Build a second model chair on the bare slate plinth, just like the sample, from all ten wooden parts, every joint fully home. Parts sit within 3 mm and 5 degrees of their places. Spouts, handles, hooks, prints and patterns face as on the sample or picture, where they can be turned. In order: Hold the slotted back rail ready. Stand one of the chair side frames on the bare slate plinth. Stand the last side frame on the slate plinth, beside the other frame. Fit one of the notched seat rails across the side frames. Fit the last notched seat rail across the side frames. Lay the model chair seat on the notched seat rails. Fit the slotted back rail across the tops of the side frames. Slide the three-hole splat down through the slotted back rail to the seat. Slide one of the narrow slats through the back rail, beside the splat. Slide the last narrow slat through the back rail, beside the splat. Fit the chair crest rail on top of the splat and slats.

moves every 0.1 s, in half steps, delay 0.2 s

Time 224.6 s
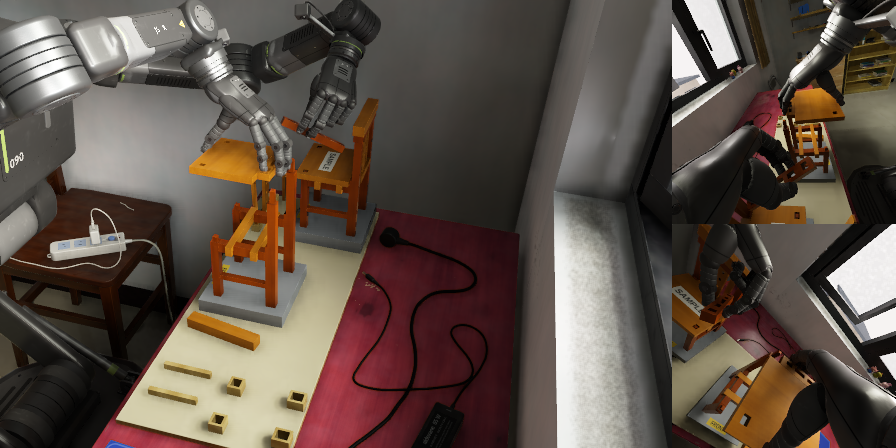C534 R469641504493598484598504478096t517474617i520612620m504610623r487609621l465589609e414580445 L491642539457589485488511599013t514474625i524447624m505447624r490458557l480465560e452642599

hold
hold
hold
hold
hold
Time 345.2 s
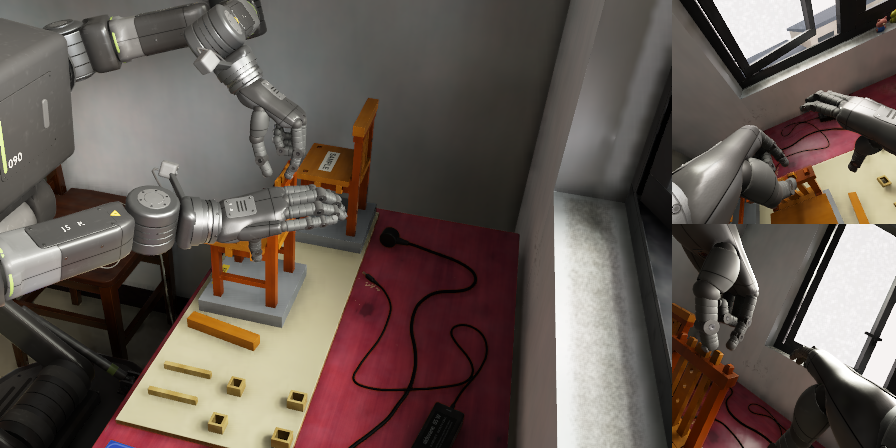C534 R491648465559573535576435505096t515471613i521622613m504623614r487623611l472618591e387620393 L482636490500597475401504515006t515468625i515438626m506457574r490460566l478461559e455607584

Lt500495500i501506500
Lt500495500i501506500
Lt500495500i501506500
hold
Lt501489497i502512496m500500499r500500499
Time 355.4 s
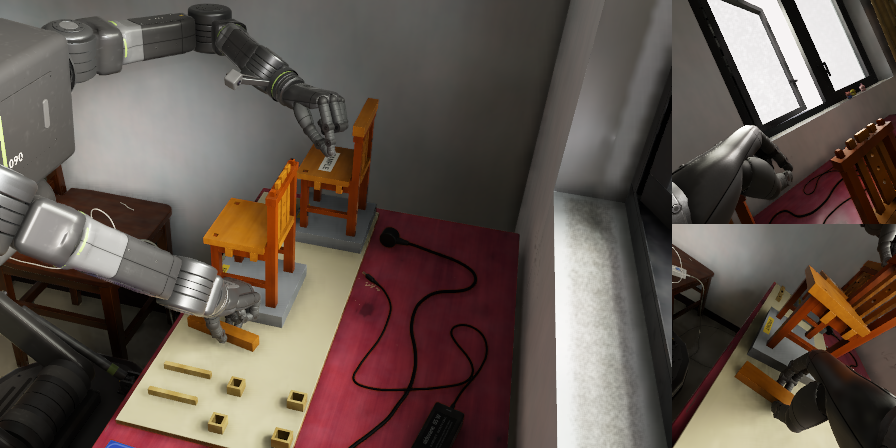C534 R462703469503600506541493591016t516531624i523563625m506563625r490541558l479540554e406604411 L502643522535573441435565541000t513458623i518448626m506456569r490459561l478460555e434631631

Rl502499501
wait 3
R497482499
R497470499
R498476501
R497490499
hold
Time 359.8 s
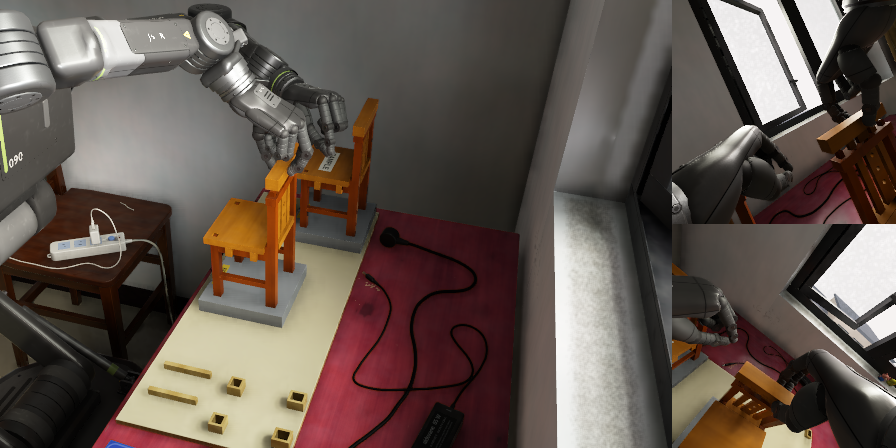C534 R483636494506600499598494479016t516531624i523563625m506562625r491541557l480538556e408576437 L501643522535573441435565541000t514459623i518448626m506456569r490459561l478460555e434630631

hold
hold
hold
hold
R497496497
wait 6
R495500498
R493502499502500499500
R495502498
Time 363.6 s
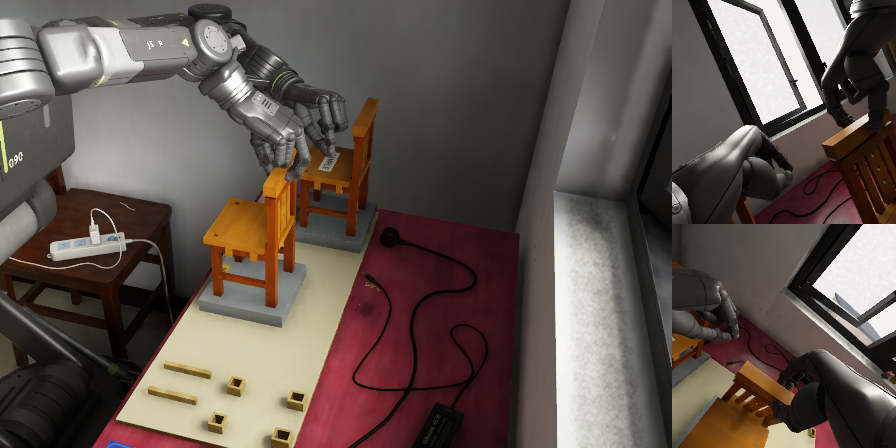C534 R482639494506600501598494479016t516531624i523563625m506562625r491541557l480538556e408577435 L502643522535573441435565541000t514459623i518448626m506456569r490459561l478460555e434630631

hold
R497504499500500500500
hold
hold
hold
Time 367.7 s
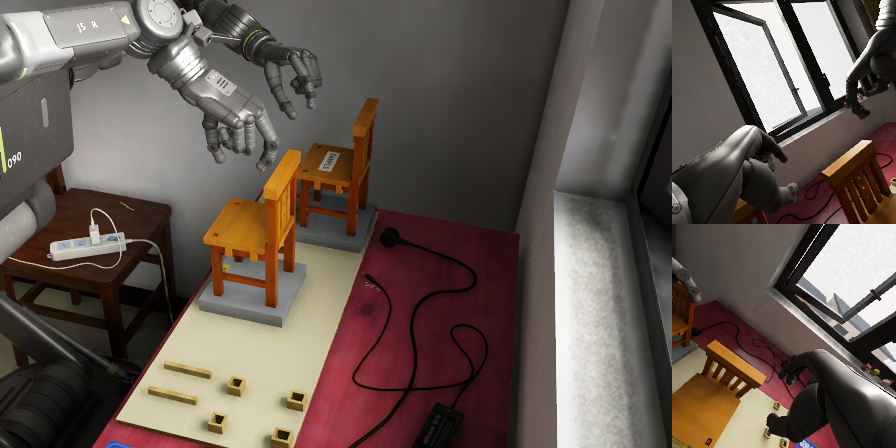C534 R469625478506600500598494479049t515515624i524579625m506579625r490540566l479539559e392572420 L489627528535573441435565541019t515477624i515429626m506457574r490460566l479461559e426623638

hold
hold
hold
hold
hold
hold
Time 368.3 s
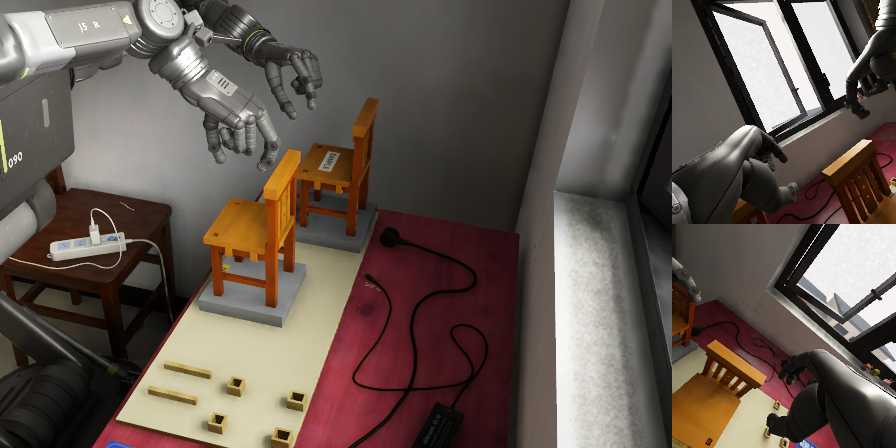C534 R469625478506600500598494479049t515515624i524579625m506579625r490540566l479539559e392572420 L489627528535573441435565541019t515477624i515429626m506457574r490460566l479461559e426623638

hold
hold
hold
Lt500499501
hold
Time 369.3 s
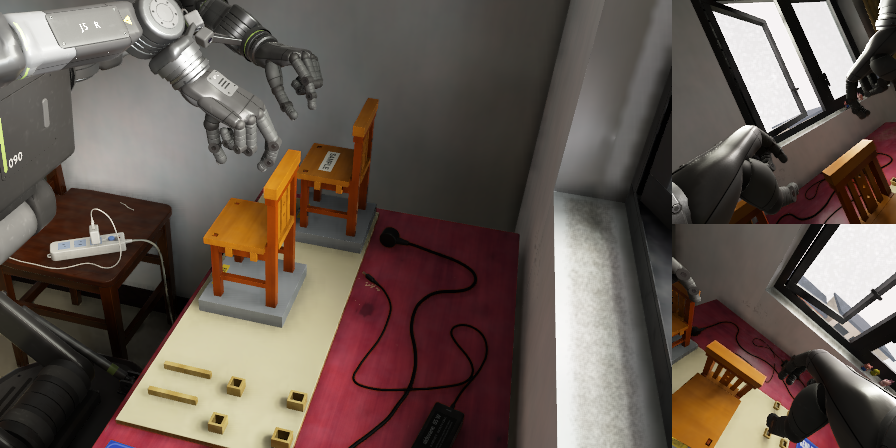C534 R469625478506600500598494479049t515515624i524579625m506579625r490540566l479539559e392572420 L489627528535573441435565541019t515477624i515429626m506457574r490460566l479461559e426623638

done
